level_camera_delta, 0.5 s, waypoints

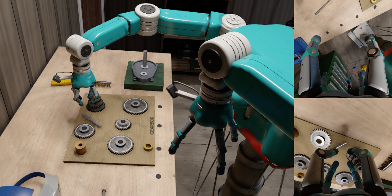R -197 655 864, 1 100 1, 43 -1 90, 35, tips 0 -25 123, 24 0 123, 0 24 123, -24 0 123. L 144 446 448, 0 100 0, -28 0 96, 126, tips 0 73 123, 73 0 123, 0 -73 123, -73 0 123. Camera 1628, 3 59 80, 100 -5 0

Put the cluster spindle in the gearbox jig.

R497534494500440500501t500500500i501500500m500501500r499500500 L500500500500500500500
